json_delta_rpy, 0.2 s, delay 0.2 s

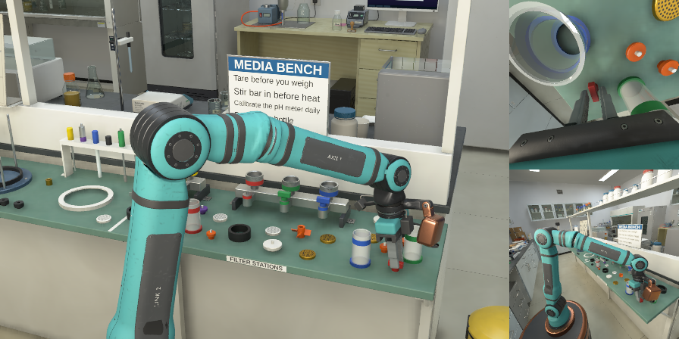R 531 -453 27, -3 -17 -99, 98 -18 0, 21. Camera -781 -561 796, 87 31 -38, 33 -94 -1

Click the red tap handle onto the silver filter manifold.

{"arm": {"position": {"x": 0.0, "y": -0.2, "z": 0.6}, "rotation": {"roll": 0.1, "pitch": 0.1, "yaw": 0.5}, "grip": 0.00}}
